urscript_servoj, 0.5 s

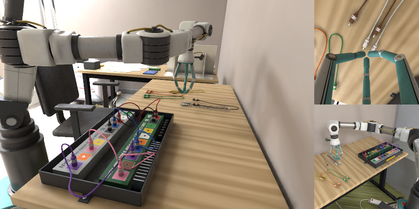R joints 106 28 -78 59 -96 100 -16, 735 -145 72, 0 0 -100, -68 -73 0, 7, tips 0 -10 199, 9 5 199, -9 5 199. Torso joints 152. Base. Camera 187 -887 346, 44 82 -36, 89 -46 2
servoj([1.8414, 0.4839, -1.3700, 1.0374, -1.6793, 1.7400, -0.2770])
rq_move(245)
set_thumb([0.000, -0.010, 0.199])
set_index([0.009, 0.005, 0.199])
set_middle([-0.009, 0.005, 0.199])
set_torso([0.152])
set_base([0.000, 0.000, 0.0000])

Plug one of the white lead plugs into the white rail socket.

servoj([1.7884, 0.4639, -1.3868, 0.9761, -1.7048, 1.6709, -0.3897])
rq_move(244)
